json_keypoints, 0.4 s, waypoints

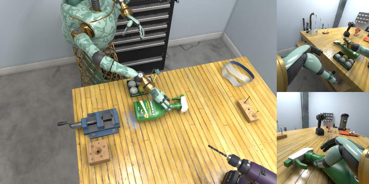R 667 -247 54, 66 32 -68, 63 -73 26, 42, tips 13 12 105, 18 66 105, 3 66 105. L 317 -32 169, 25 -75 -61, -91 -40 11, 81, tips 13 10 103, 18 -89 104, 3 -89 105. Camera 809 -797 936, -29 49 -82, 86 52 1
{"right": {"points": [587.6, -285.7, 135.5, 647.2, -224.9, 45.5, 686.0, -270.1, 61.8], "thumb": [12.5, 11.9, 104.7], "index": [17.7, 66.4, 105.2], "middle": [3.5, 66.0, 104.8]}, "left": {"points": [287.2, 58.3, 242.0, 271.4, -51.6, 174.2, 363.1, -11.8, 163.0], "thumb": [12.7, 10.3, 103.3], "index": [17.8, -89.0, 104.3], "middle": [3.4, -89.5, 105.3]}}

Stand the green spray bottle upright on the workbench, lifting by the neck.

{"right": {"points": [601.4, -282.2, 107.1, 661.5, -221.0, 17.7, 699.9, -266.3, 33.7], "thumb": [13.1, 11.9, 104.0], "index": [17.7, 66.6, 105.3], "middle": [3.4, 66.5, 104.8]}, "left": {"points": [287.0, 57.6, 241.9, 271.2, -52.4, 174.1, 363.0, -12.7, 163.0]}}
